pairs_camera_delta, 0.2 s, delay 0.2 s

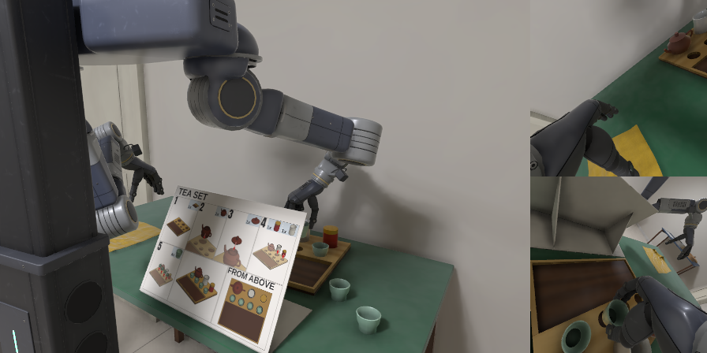R 108 146 1028, 0 98 22, -99 3 -15, 39, tips 15 19 124, 24 72 125, 6 74 125, -10 43 56, -22 42 51. L -394 62 1140, 0 98 22, -55 18 -82, 96, tips 15 12 123, 21 -106 124, 4 -106 125, -13 -107 122, -28 -104 102. Base. Camera 470, 0 -98 -22

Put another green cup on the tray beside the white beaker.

R: position x=-12 y=+33 z=+20 rotation rx=+0.2 ry=-5.3 rz=-1.4 grip=-15 thumb thumb_x=+1 thumb_y=+15 thumb_z=-3 index index_x=-1 index_y=-7 index_z=-2 middle middle_x=-1 middle_y=-8 middle_z=-2 ring ring_x=+0 ring_y=+0 ring_z=+0 little little_x=+0 little_y=+0 little_z=+1 | L: position x=+0 y=+0 z=+0 rotation rx=+0.0 ry=+0.0 rz=-0.1
